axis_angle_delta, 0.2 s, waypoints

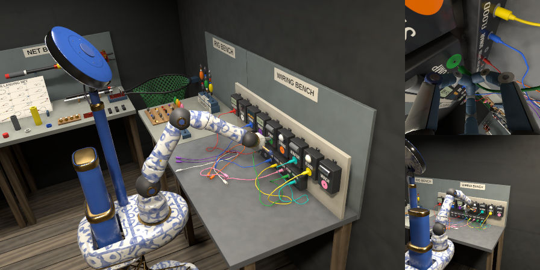R 681 72 984, 59 57 -57, -81 41 -42, 1, tips 0 -9 130, 8 1 134, -8 0 134. Base. Camera -93 -1289 1930, 28 83 -49, 92 -37 -10

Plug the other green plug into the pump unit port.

position: 0.5 0.0 0.0; rotation: 0.15 -0.63 -0.76 0.1; gripper: 0.5; thumb: 0.0 0.9 -0.6; index: -2.2 -0.8 -1.9; middle: 2.2 -0.9 -1.9
base: 0.0 0.0 0.0
